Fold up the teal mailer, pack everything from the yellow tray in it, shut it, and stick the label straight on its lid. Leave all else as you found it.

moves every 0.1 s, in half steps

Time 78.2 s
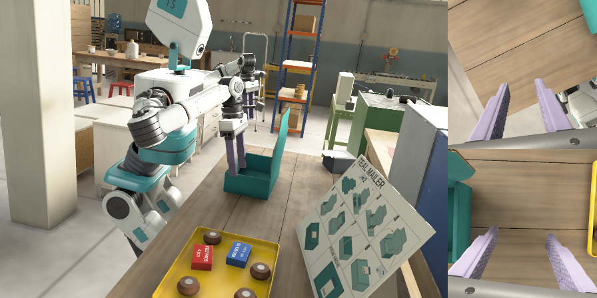C519 R523615520519598493463500407074e459573477 L541607669514599491447500415040e504567740

hold
hold
hold
hold
R501506480501514502500
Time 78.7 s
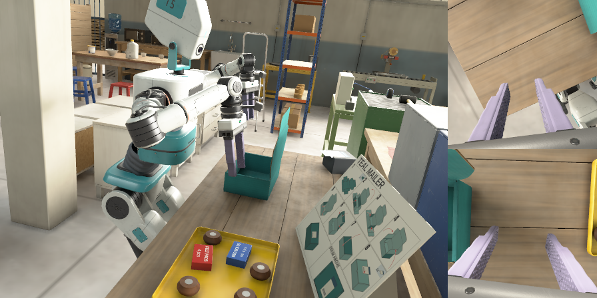C519 R523615520519598493463500407074e458574477 L541608669514599491447500415040e504567740

R501512456503528501500
R503518430504544502500
R503522413504556502500
R504524400504564502500
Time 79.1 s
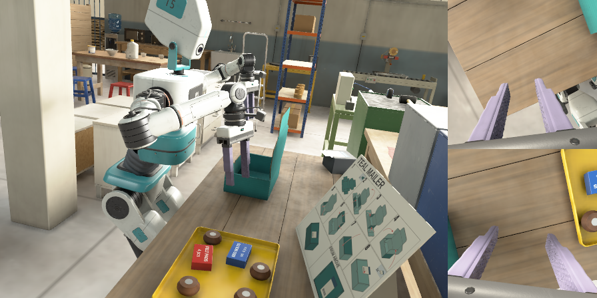C519 R524619505514598490436502423074e452575476 L541608669514599491447500415040e504567740

R503526394507568503500
R503526394507570503500
R503526394504570502500
R503528394502570503500
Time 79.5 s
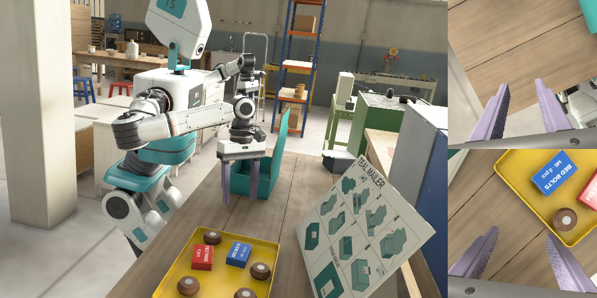C519 R524624482507599490406503467074e448576476 L541608669514599491447500415040e504567740

R503526394504568502500
R504524400504564502500
R505522412504558502500
R505518433501544502500
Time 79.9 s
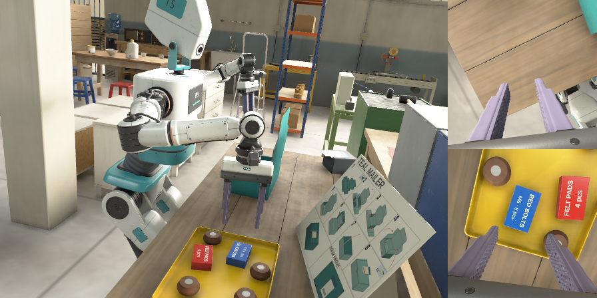C519 R525630460499600493401500516074e452578476 L541608669515599491447500415040e504567740

R504512453500530500500
R503504476499516498500
hold
hold
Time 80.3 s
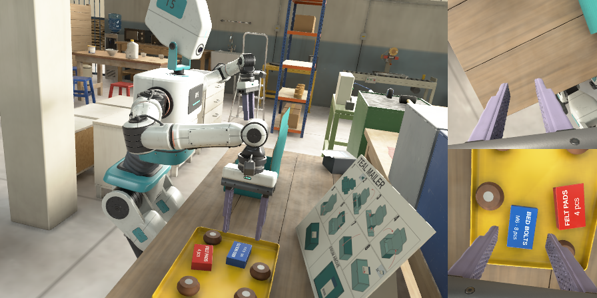C519 R525632454498600494405500530074e455578476 L541608669514599491447500415040e504567740

hold
R501522497498498501500
R501544497498496501500e499504498
R501556497e496500498
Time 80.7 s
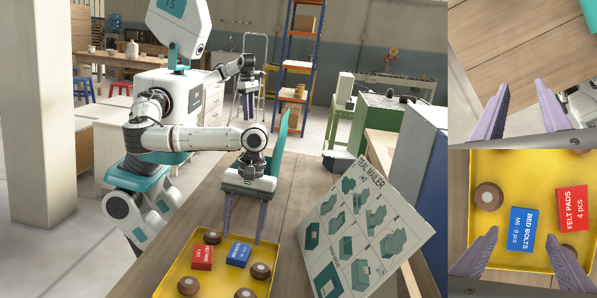C519 R525637453498600493404500529074e454579476 L541608669514599491447500415040e504567740

R501554497500498500500e496506501
R501548497
R502540499
R500522500
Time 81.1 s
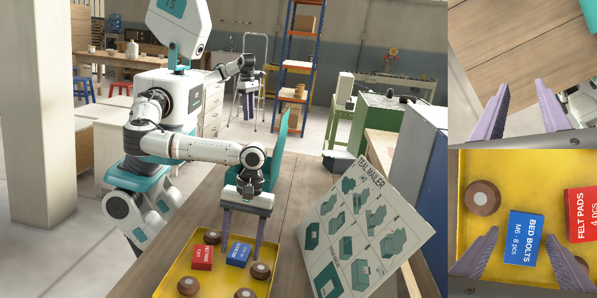C519 R525647453498600493404500528074e454580476 L541608669514599491447500415040e504567740

hold
hold
R500498500500500500470
hold
hold
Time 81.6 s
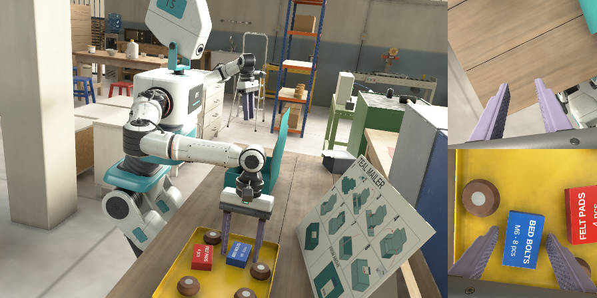C519 R525648453498600493404500528074e454580476 L541608669514599491447500415040e504567740

hold
hold
hold
hold
hold
R500500500500500500493
R500500500500500500504
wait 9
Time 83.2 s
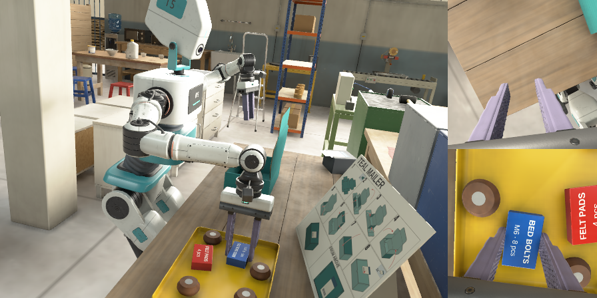C519 R525648453498600493404500528050e454580476 L541608669514599491447500415040e504567740

R500474500
R501446504500498500500
R498426526500486500500
R497420556501472502500
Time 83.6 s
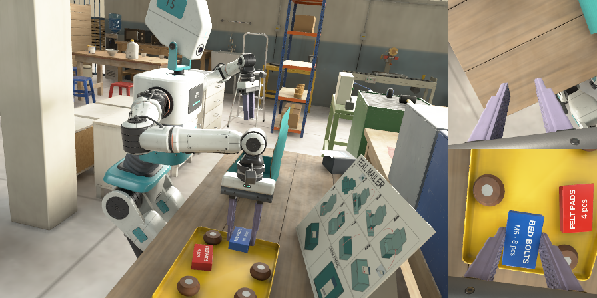C519 R525638455498600493403500523050e453578476 L541608669514599491447500415040e504567740

R494436591503456501500
R494458618503440501500
R492470629502434503500
R494470633504434502500
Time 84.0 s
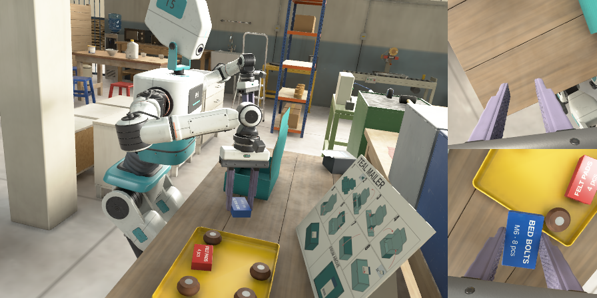C519 R524626482501600493403499476050e451577476 L541608669514599491447500415040e505567740

R495472634504434502500
R495472634504434502500e534490503 Le500500500
R501476635504438502500
R508480635504444502500
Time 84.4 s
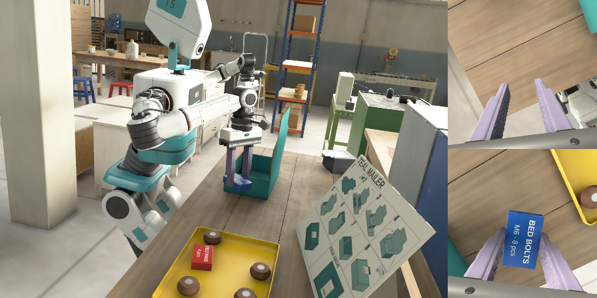C519 R523620512503600495425499434050e458575477 L541608669514599491447500415040e505567740

R519488635503454501500
R531494634503464501500e603486534
R539498631502470499500e605474544
R543500630502472499500e606474556
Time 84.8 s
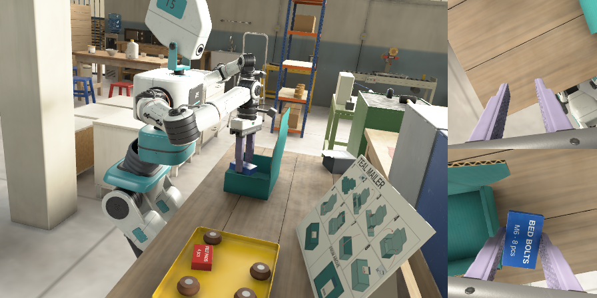C519 R530619540504600496446499416050e480572484 L541608669514599492447500415040e505567740

R543502630502474499500e601466566
R542502629502476499500e596470577
R544502628501476497500e592478588
R543510623501476497500
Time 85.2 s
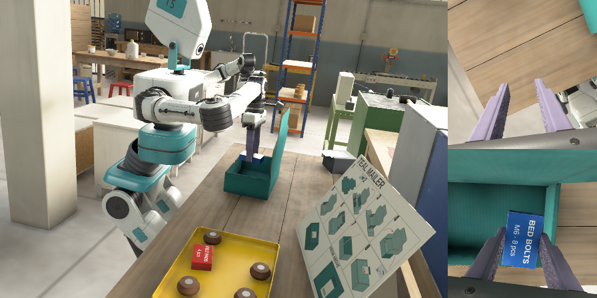C519 R540620569505600497463499407050e502566501 L541607669514599491447500415040e505567740

R535534597501480497500
R524562566502486499500
R513584533
R507592510
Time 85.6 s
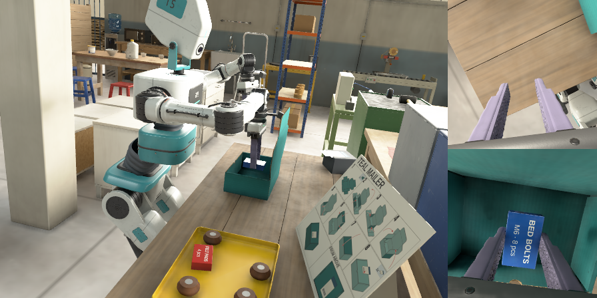C519 R544634581506600497471499404050e512571513 L541608669514599491447500415040e505567740

R503578501
R499560498
R500544500
R502534499500500500510
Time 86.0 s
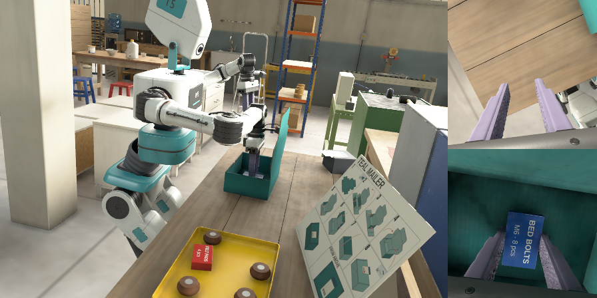C519 R544647581506600498471499404050e512579513 L541608669514599491447500415040e504567740

R500518500
R499506498
hold
R500496500
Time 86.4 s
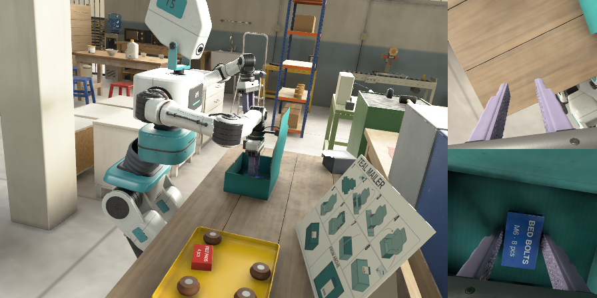C519 R544649581506600498471499404060e512580513 L541608669514599491447500415040e504567740

R500474500
R500448500
R498418501
R498400497500500500514
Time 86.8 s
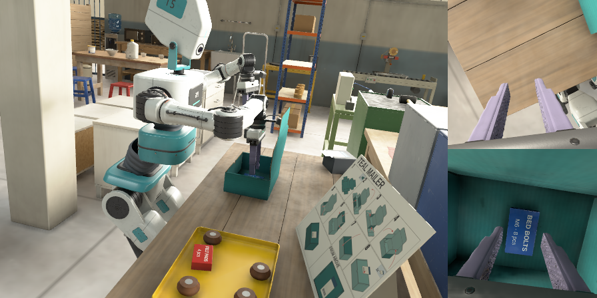C519 R544635581506600498471500404060e512575513 L541608669514599491447500415040e504567740

R493398478499502498500
R483410451498504497500
R471442415497504492500
R464472387496506491500e420486412
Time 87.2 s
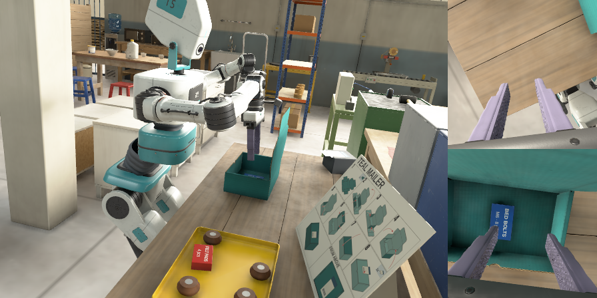C519 R539618567511599496468500405074e505566504 L541608669514599491447500415040e504567740

R460486375495508489500
R462488373495510489500
R462488373496510491500
R461488372494508492500
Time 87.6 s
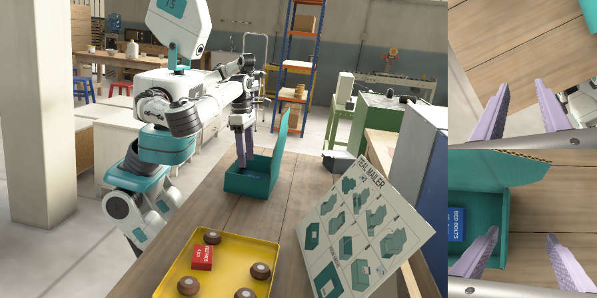C519 R532616542519598493462501407074e481567485 L541608669514599491447500415040e504567740

R461490372493508490500
R465492371493510490500
R476500369494510492500
R486508366494512495500
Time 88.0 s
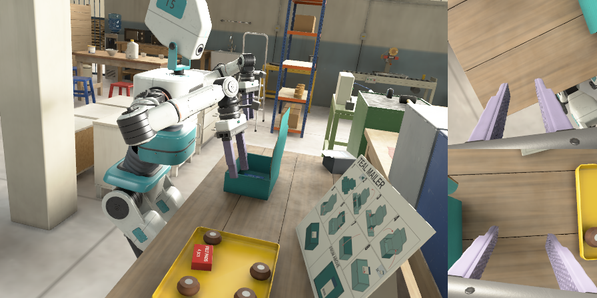C519 R525614514526596488457500410074e452572476 L541607669514599491447500415040e504567740

R495514365494514495500
R502520365494514495500
R505524366495514496500
R508524366495514496500
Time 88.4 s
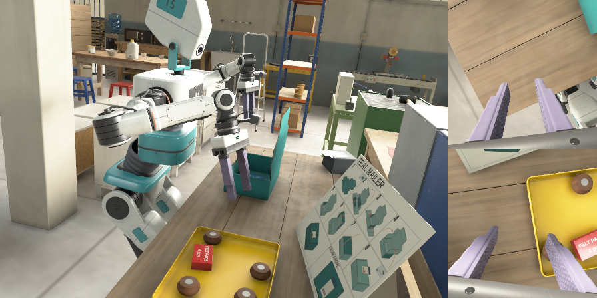C519 R524619480527595482446500416074e436575476 L541608669514599491447500415040e504567740

R508524366494514495500
R508524366494514495500
R508524366495516493500
R509524368495516493500
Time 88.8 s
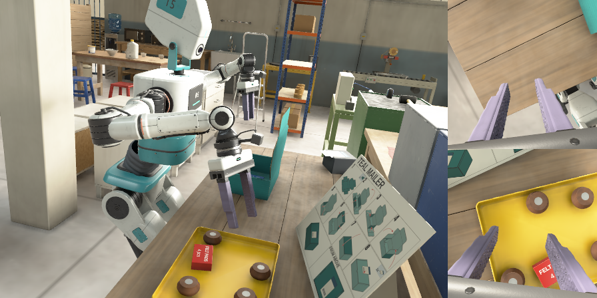C519 R526624451529593477437500422074e433576477 L541608669514599491447500415040e504567740

R508524366494514495500
R509524368494514495500
R509522375494514495500
R507520386494512495500e541500496
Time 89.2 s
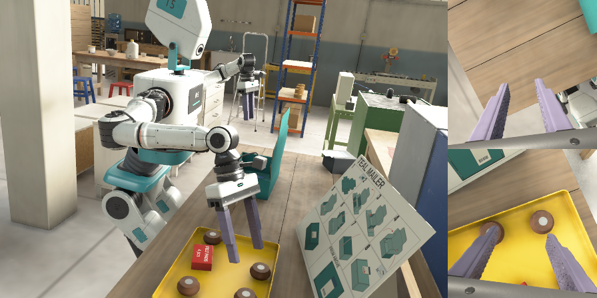C519 R527628423529591471430500429074e439576476 L541607669515599491447500415040e504567740

R508516412495510496500e538496498 Le497496499
R505512441496508498500
R506504469496504498500
hold
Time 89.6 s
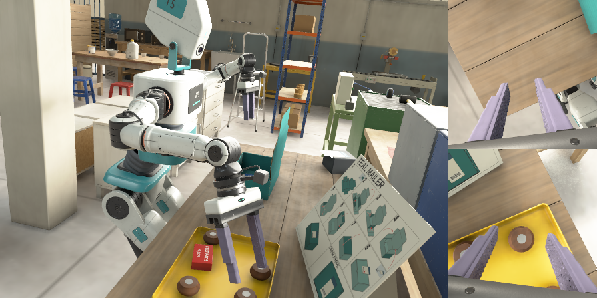C519 R527630412530590469427500432074e446576476 L541608669514599491447500415040e504567740

hold
hold
hold
hold
R503522498
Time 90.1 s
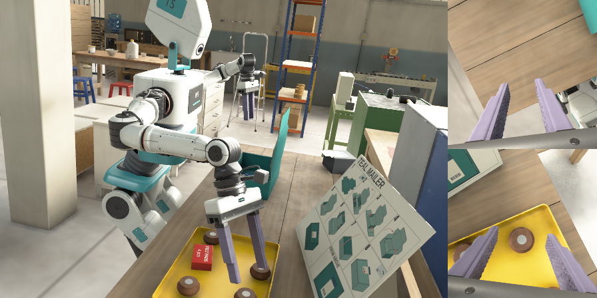C519 R527630412530590468427500432074e446576476 L541608669514599491447500415040e504566740

R504544495
R502554496
R501554497
R501548497
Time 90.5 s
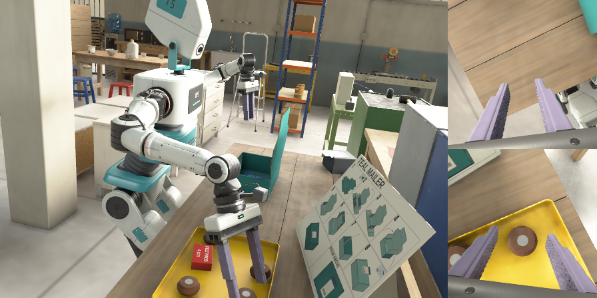C519 R528641411529590468427500432074e446578476 L541608669514599491447500415040e504566740

R499540498
R500522500
R501506502
hold
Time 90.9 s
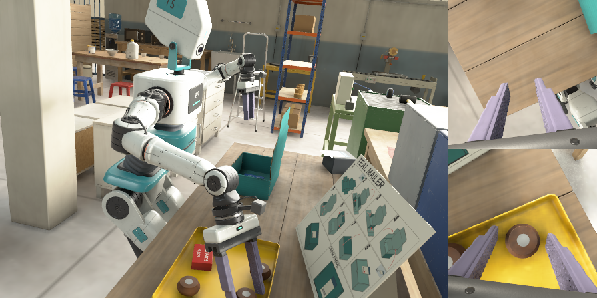C519 R528647411530590468427500432074e447579476 L541608669514599491447500415040e504566740

R500500500500500500472
hold
hold
hold
hold
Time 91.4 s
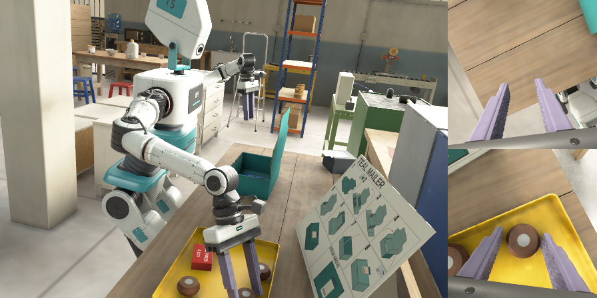C519 R528647411530590468427500432060e447579476 L541608669514599491447500415040e504566740

hold
hold
R500500500500500500495
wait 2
R500474500
R501448504
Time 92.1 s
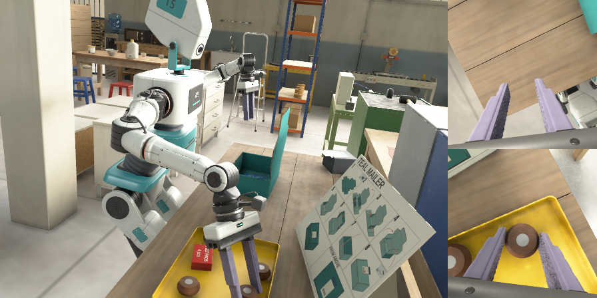C519 R528643411530590468427500432051e447578476 L541608669514599491447500415040e504566740

R498428526500498500500
R496422554501494502500
R494440591502490503500
R495464620503488505500
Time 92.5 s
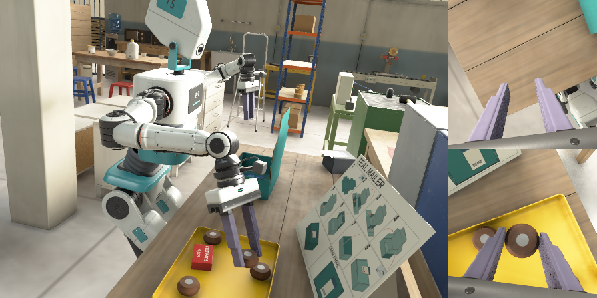C519 R527629426530590469431499428051e439576476 L541608669514599491447500415040e504566740

R496476632506486505500
R495478634507486507500
R493478635506486505500
R493478635506486505500
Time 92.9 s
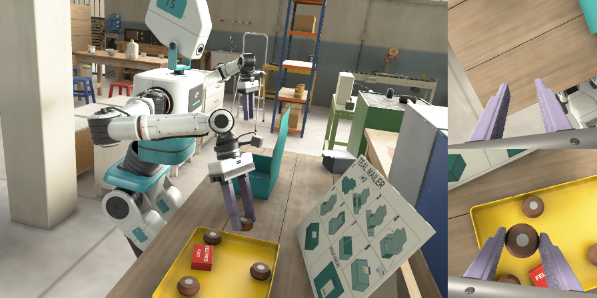C519 R526623455530592475438498421051e432576477 L541608669514599491447500415040e504566740

R493478635507486507500
R493478635507486507500
R495478637506484505500
R495478637506484505500
